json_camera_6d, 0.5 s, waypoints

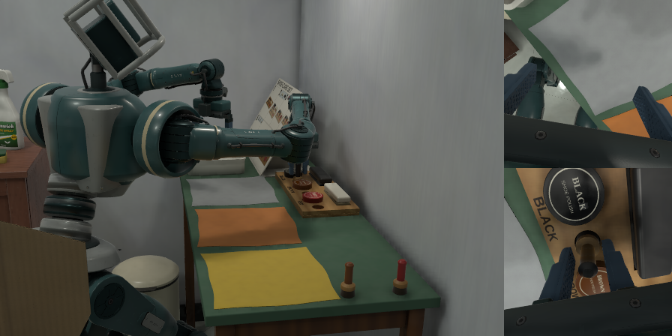R 143 7 1802, 0 96 30, 98 -5 17, 32. L -121 -87 1760, -1 96 29, 82 17 -54, 110. Base. Camera 584, 1 -96 -29
{"right": {"position": [0.143, 0.007, 1.802], "rotation": [-0.175, -0.292, 0.940, 0.985, -0.047, 0.168], "gripper": 0.032}, "left": {"position": [-0.121, -0.087, 1.760], "rotation": [0.570, -0.233, 0.788, 0.822, 0.174, -0.542], "gripper": 0.110}, "base": [0.000, 0.000, 0.000]}

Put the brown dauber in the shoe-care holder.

{"right": {"position": [0.144, -0.038, 1.768], "rotation": [-0.184, -0.292, 0.938, 0.983, -0.043, 0.179], "gripper": 0.032}, "left": {"position": [-0.121, -0.087, 1.760], "rotation": [0.570, -0.233, 0.788, 0.822, 0.174, -0.542], "gripper": 0.110}, "base": [0.000, 0.000, 0.000]}
